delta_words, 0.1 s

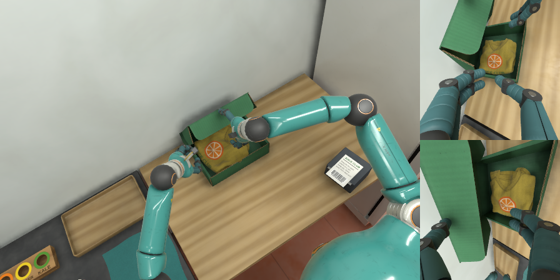R -67 956 664, -38 74 55, 37 67 -65, 102, tips 0 -76 139, 12 43 146, -12 43 147. L -197 952 562, 21 71 67, 60 45 -66, 16, tips 0 17 145, 12 -16 147, -12 -16 146. Base. Camera 1189, -12 83 54, 99 15 0

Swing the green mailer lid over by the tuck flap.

R left 1 up 3 away 3 tipaway 0 close 56t500560501i500504500m500504500 L left 5 up 2 near 2 tipaway 5 cw 1 tipleft 3 open 1t500500500i500500500m500500500
